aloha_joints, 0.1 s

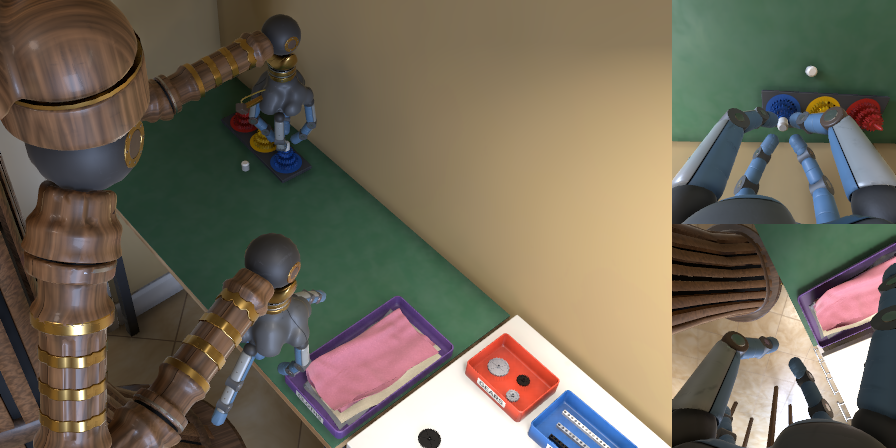R joints -53 -37 27 135 19 -99 91, 299 -213 974, -1 5 -100, 54 -84 -5, 28, tips 0 -24 179, 146 0 157, 0 24 179, -146 0 158. L joints 52 7 -38 90 4 -95 -42, 561 390 877, 0 0 -100, -88 48 0, 30, tips 0 25 178, 25 0 179, 0 -25 179, -25 0 179. Torso joints 623. Base. Camera 21 -1018 2297, 29 59 -75, 91 -41 3
[0.901, 0.121, -0.669, 1.575, 0.076, -1.664, -0.725, 0.15, 0.000, 0.025, 0.178, 0.025, 0.000, 0.179, 0.000, -0.025, 0.179, -0.025, 0.000, 0.179, -0.925, -0.652, 0.478, 2.353, 0.334, -1.732, 1.596, 0.14, 0.000, -0.024, 0.179, 0.146, 0.000, 0.157, 0.000, 0.024, 0.179, -0.146, 0.000, 0.158, 0.623, 0.000, 0.000, 0.000]

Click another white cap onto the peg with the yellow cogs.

[0.926, 0.083, -0.653, 1.632, 0.052, -1.695, -0.765, 0.18, 0.000, 0.027, 0.179, 0.027, 0.000, 0.179, 0.000, -0.027, 0.179, -0.028, 0.000, 0.179, -0.925, -0.652, 0.478, 2.353, 0.334, -1.731, 1.596, 0.14, 0.000, -0.024, 0.179, 0.146, 0.000, 0.158, 0.000, 0.024, 0.179, -0.146, 0.000, 0.157, 0.623, 0.000, 0.000, 0.000]
